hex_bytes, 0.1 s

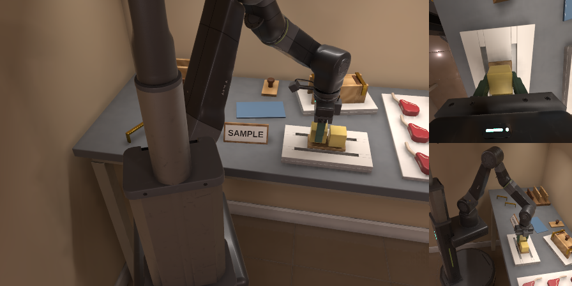R 279 639 828, 0 100 0, 22 0 97, 45. Base. Camera 704, -3 63 78, 100 4 0

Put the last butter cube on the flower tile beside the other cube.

7FC7FC8248008008009AD800800800
